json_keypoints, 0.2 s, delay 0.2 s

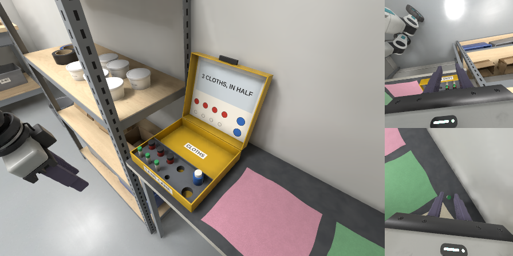R 248 -632 99, 36 8 -93, 20 -98 -1, 33. L 396 296 165, 20 -17 -97, 63 77 0, 43. Base. Head 3 41. Camera 154 4 551, 75 4 -66, 5 -100 0
{"right": {"points": [204.5, -641.7, 210.6, 242.9, -605.9, 99.4, 253.6, -657.9, 99.1]}, "left": {"points": [371.7, 315.9, 280.4, 415.7, 320.3, 164.5, 375.9, 271.7, 164.6]}, "base": [0.0, 0.0, 0.000], "head": [0.051, 0.720]}

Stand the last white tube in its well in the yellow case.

{"right": {"points": [205.2, -641.3, 204.6, 243.9, -606.5, 93.2, 254.2, -658.6, 93.2]}, "left": {"points": [371.6, 316.0, 280.2, 415.6, 320.4, 164.3, 375.7, 271.8, 164.3]}, "head": [0.050, 0.720]}
